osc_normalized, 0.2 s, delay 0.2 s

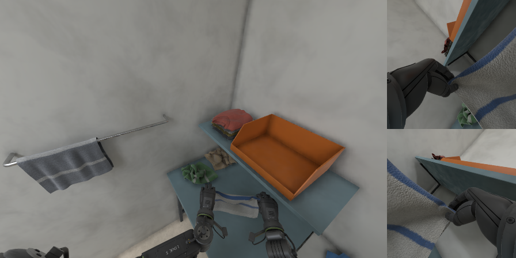R 555 -127 1011, 75 16 -64, 63 13 77, 3, tips 13 35 103, 17 50 105, 3 52 105, -11 46 102, -23 47 92. L 519 81 1011, 76 11 -64, -64 -9 -77, 2, tips 15 -34 103, 17 -49 105, 3 -49 104, -11 -49 101, -23 -46 92. Base. Head 20 34. Camera 136 30 1629, 77 28 -57, 34 -94 0

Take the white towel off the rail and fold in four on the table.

[0.000, 0.000, 0.000, 0.000, 0.000, 0.000, 1.00, 0.000, 0.000, 0.000, 0.000, 0.000, 0.000, 0.000, 0.000, 0.000, 0.000, 0.000, 0.000, 0.000, 0.000, 0.000, 0.000, 0.000, 0.000, 0.000, 0.000, 0.000, 1.00, 0.000, 0.000, 0.000, 0.000, 0.000, 0.000, 0.000, 0.000, 0.000, 0.000, 0.000, 0.000, 0.000, 0.000, 0.000, 0.000, 0.000, 0.000, 0.000, 0.000]
